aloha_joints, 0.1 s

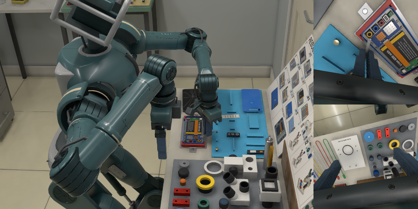R joints 150 75 -109 126 -53 112 -125, 270 -306 327, 0 0 -100, -1 100 0, 110. L joints 75 32 -89 115 -104 90 -65, 374 82 45, 1 0 -100, -54 84 0, 5. Torso joints 335. Base. Camera 397 -1193 1061, -13 81 -57, 99 11 -6
[1.313, 0.559, -1.545, 2.001, -1.821, 1.564, -1.129, 0.05, 2.617, 1.313, -1.900, 2.204, -0.928, 1.957, -2.173, 1.00, 0.335, 0.000, 0.000, 0.000]

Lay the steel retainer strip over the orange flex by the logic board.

[1.316, 0.598, -1.575, 2.097, -1.821, 1.551, -1.365, 0.06, 2.617, 1.313, -1.900, 2.204, -0.928, 1.957, -2.173, 1.00, 0.335, 0.000, 0.000, 0.000]
